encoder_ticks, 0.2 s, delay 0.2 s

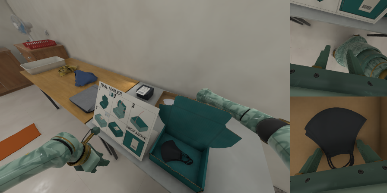R joints 56 53 -56 70 83 -85 73, 557 -472 778, 17 -12 -98, -57 -82 0, 85. L joints 49 50 -64 135 86 -98 57, 352 134 848, 11 -29 -95, -75 -65 11, 40. Torso joints 293. Base. Head -12 40. Camera 167 -17 1338, 75 -16 -64, -21 -98 0
2687,2653,1411,2848,2993,1083,2882,85,2604,2618,1324,3581,3029,931,2691,40,293,0,0,2048,1912,2503

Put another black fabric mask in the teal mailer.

2684,2652,1411,2849,2989,1088,2881,80,2605,2617,1324,3581,3030,931,2692,40,293,0,0,2048,1912,2503
